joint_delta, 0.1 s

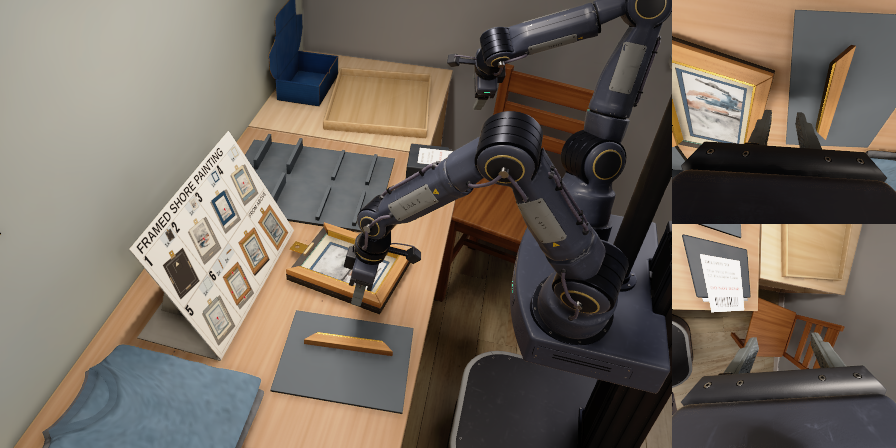R joints -27 -5 -25 118 118 -72 10, 355 -395 277, 15 -57 -81, 21 -78 58, 76. L joints -12 35 -15 104 -21 35 20, 492 214 82, 15 0 -99, -7 100 -1, 34. Torso joints 467. Base. Camera 256 1134 1080, 23 -73 -65, -95 -31 1

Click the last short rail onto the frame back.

L541470460567468382491500 B500500500
